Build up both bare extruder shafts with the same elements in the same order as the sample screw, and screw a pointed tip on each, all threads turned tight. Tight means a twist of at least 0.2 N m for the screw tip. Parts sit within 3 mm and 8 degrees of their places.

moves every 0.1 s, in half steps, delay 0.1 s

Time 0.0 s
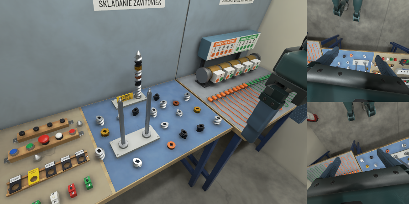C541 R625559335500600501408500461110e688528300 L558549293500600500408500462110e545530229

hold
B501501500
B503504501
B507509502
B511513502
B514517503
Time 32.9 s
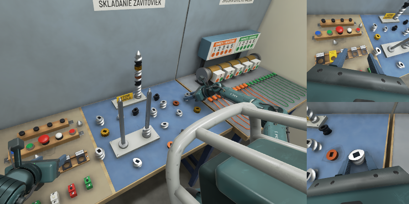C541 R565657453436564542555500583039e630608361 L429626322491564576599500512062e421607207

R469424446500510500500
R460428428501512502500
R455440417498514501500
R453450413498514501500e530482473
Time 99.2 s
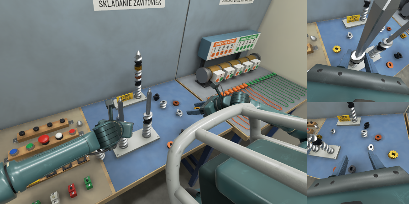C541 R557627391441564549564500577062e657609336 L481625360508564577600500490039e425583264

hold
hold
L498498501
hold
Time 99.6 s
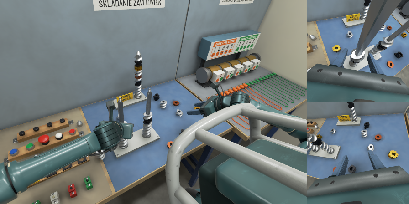C541 R557627391441564549564500577062e657609336 L481626360507564576600500490062e425583265

hold
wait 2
L501494480
L502488458
L516480444
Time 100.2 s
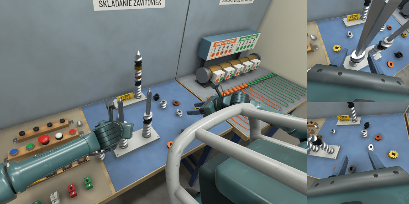C541 R557627391441564549564500577062e657609336 L481625358507564576600500490062e424583263

L534478441
L559486459e517470510
L578496479e533462545
L590518502500502500500e545472577
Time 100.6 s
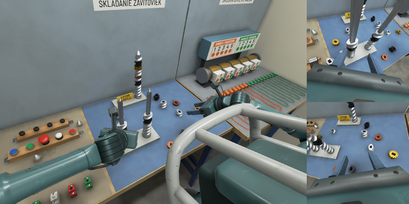C541 R557627391441564549564500577062e657609336 L488621347507564576600500490062e425579260

L590536515500504500500e551488592
L586550525500506500500e554504595
L583558529500506500500e558514593
L580560527e560522588
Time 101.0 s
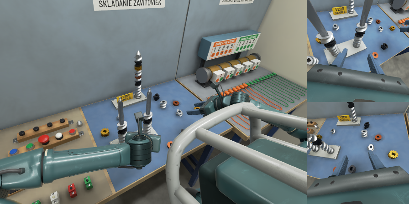C541 R557627391441564549564500577062e657609336 L507628349509564576599500488062e435576278

L580558526502504499500e565528584
L580554527502506499500e570530575
L578550526500506500500
L564540519
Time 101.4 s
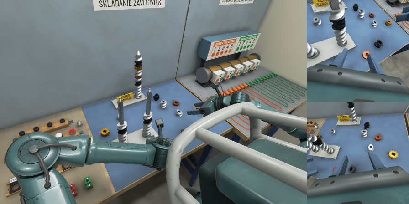C541 R557626391441564549564500577062e657609336 L525641355512564576599500485062e449581296

L544528512500502500500
L524516505
hold
L500500500
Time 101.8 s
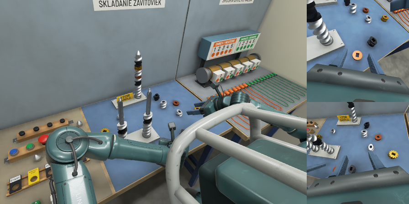C541 R557627391441564549564500577062e657609336 L535647358513565575599500483062e458586304

hold
L501502502
L504512509
L507526517
L508538518
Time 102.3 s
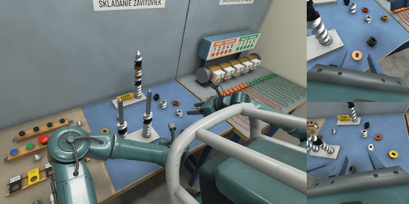C541 R557627391441564549564500577062e657609336 L535648359513564575599500483062e459587305

L507544517e512526514
L502538510e511520511
L502528504501502502500
L500514500
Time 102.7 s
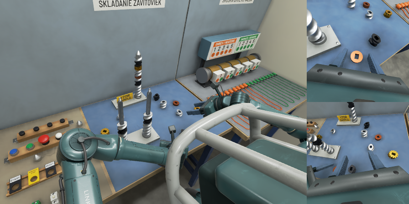C541 R557627391441564549564500577062e657609336 L537657363513565575599500483062e461592307

hold
hold
L500500500500500500460
L500500500500500500460
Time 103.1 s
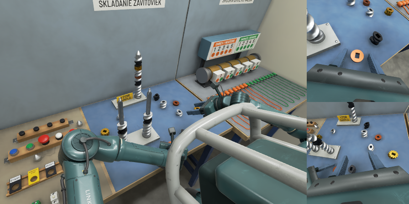C541 R557627391441564549564500577062e657609336 L537659363513564575598500482062e461594308

L500500500500500500460
L500500500500500500460
L500500500500500500460
hold
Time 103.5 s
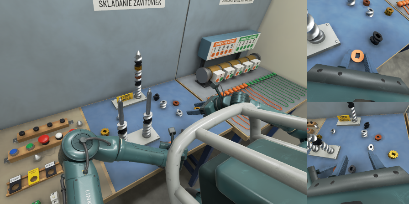C541 R557627391441564549564500577062e657609336 L537659363513564575598500482036e461594308

hold
hold
L496478500
L489454500499502498500
L471432497499508498500e459452463
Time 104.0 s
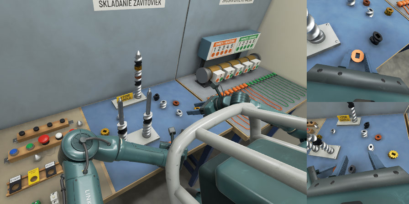C541 R557627391441564549564500577062e657609336 L536657362513564575598500482035e461593307

L451424490500514500500e435444442
L435426484500520500500e417452424
L424436477500524500500e411460409
L420444473499526498500e414466397
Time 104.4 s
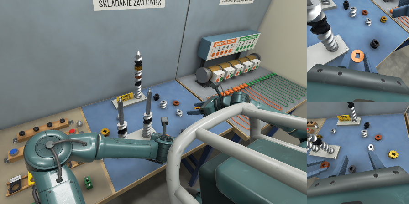C541 R557627391441564549564500577062e657609336 L527642360521564574596500473035e448583296

L419444466497526499500e424468389
L424442462498528501500e438474385
L429440458500528500500e447486388
L431436459500528500500e449512398
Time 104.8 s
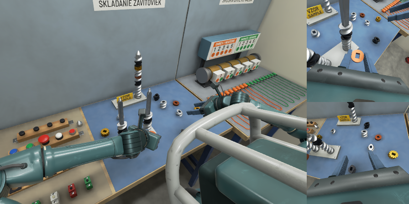C541 R557627391441564549564500577062e657609336 L510630354535565568589500455035e432576273

L429434460500528500500
L431436468497530499500
L427434476497532499500
L426432489498532501500
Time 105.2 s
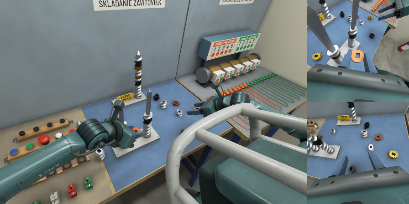C541 R557627391441564549564500577062e657609336 L494615345548564560578500438035e422582253

L425432503500534500500
L431436522500532500500
L436442535500530500500
L452454537500524500500
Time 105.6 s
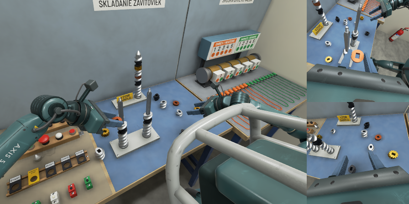C541 R557627391441564549564500577062e657609336 L477599347562564546560500420035e420588256

L472470531500516500500
L488484518
L496494506
hold
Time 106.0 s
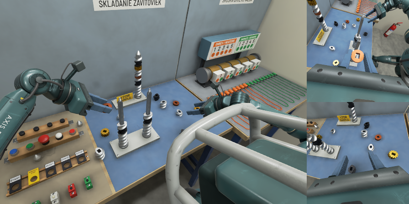C541 R557627391441564549564500577062e657609336 L471593352566564540552500414035e422587262

hold
L509482507
L519464514500502500500e517474521
L530454520
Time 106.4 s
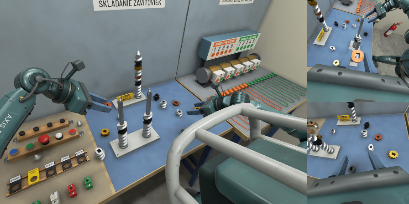C541 R557627391441564549564500577062e657609336 L471592352566564540552500415035e422587262

L536460524
L538478525
L538496525
L524512516
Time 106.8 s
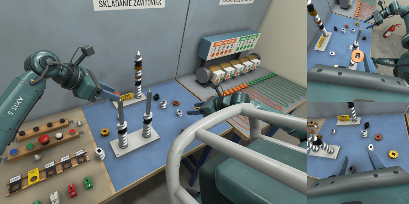C541 R557627391441564549564500577062e657609336 L480584358566564539551500414035e428581270

L511520506
L501524502
L500526500
L500526500
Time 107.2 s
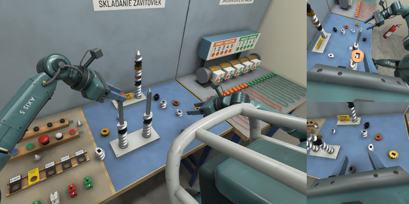C541 R557627391441564549564500577062e657609336 L482588359566564539551500414035e427583271

L499528498
L500538500
L503554501
L503574501e485526491
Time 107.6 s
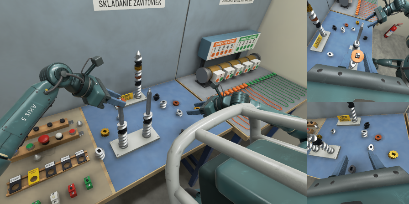C541 R557627391441564549564500577062e657609336 L482594359566564539551500414035e426585270

L503590501e484530487
L504592498
L504580498
L504558498
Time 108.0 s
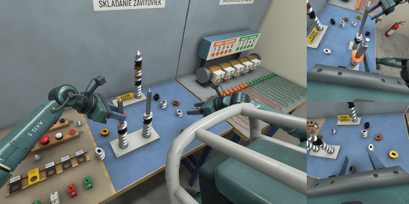C541 R557627391441564549564500577062e657609336 L482611359566564540551500414035e423592268

L504536498
L504516498
L504510498
hold
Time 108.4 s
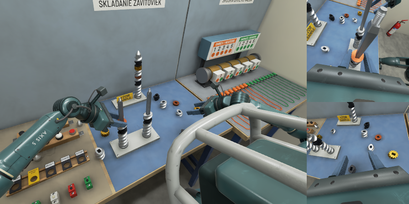C541 R557626391441564549564500577062e657609336 L482619359566563541552501414035e421595267

hold
L504510500496502500527
hold
hold
hold
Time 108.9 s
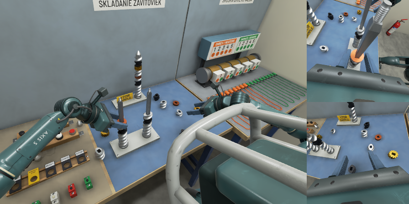C541 R557627391441564549564500577062e657609336 L482621359566564539551500414046e422596267

hold
hold
hold
hold
L483496490
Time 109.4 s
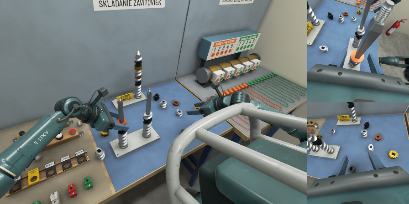C541 R557627391441564549564500577062e657609336 L482620359566564539551500414062e422596268

L463492478500502500500
L447498470502506499500
L441512468500510500500
L449536471500518500500
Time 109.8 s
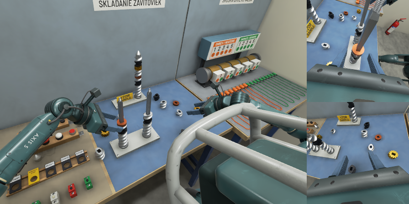C541 R557627391441564549564500577062e657609336 L474620355567564538549501413062e419599261

L458556476500524500500
L459570478499530498500
L453574476499534498500e501532513
L453574476500534500500
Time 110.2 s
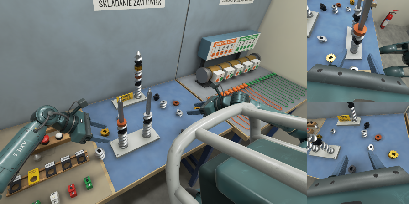C541 R557627391441564549564500577062e657609336 L465630350572564527535500406062e418604261

L459568478500532500500
L467556483498526501500
L476540488499518503500
L489520494501510502500
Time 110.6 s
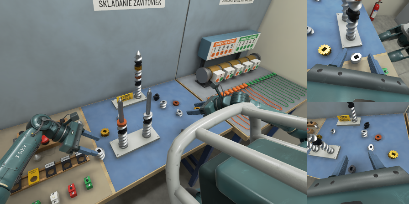C541 R557627391441564549564500577062e657609336 L456646345577564508511500401062e419611266

L497508497
hold
hold
L508512503
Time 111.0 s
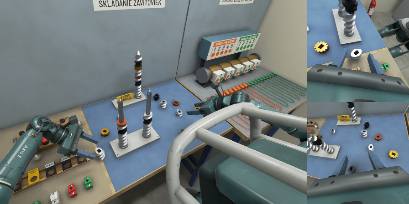C541 R557627391441564549564500577062e657609336 L455647345576564506508500400062e419612266

L516526507
L519538505
L517540504
L510536503
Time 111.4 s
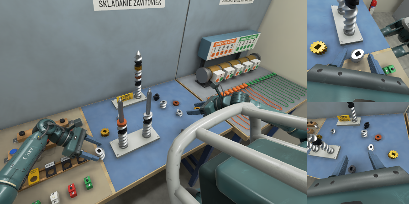C541 R557627391441564549564500577062e657609336 L458653346576564506508500400062e420614267

L504526500
L500514500
hold
L500502500
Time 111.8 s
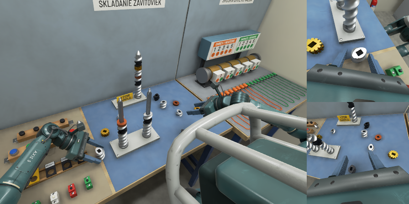C541 R557627391441564549564500577062e657609336 L459658346576564506508500400062e420616268

L502500499500500500460
L500500500500500500460
L500500500500500500460
L500500500500500500460
